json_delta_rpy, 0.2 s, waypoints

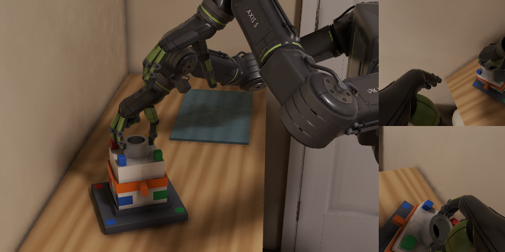R 593 57 182, 3 -1 -100, 92 39 2, 52, tips 15 14 125, 24 81 126, 6 82 125, -10 43 56, -22 42 51. L 464 229 409, 0 0 -100, -100 0 0, 96, tips 15 12 123, 21 -106 124, 4 -106 125, -13 -107 122, -28 -104 102. Base. Camera 327 1281 823, 10 -90 -43, -99 -12 0

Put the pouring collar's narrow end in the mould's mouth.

{"right": {"position": {"x": 0.8, "y": -0.1, "z": -1.2}, "rotation": {"roll": -0.7, "pitch": 1.0, "yaw": 0.0}, "grip": 0.39, "thumb": {"thumb_x": 3.2, "thumb_y": 34.8, "thumb_z": -9.2}, "index": {"index_x": -1.9, "index_y": -18.6, "index_z": -3.0}, "middle": {"middle_x": 0.0, "middle_y": -17.6, "middle_z": -4.1}, "ring": {"ring_x": -0.1, "ring_y": 0.2, "ring_z": -0.2}, "little": {"little_x": 0.4, "little_y": 0.0, "little_z": 0.1}}, "left": {"position": {"x": -0.2, "y": -0.2, "z": 0.1}}, "base": {"forward": -0.1, "left": 0.1, "turn_left": 0.0}}
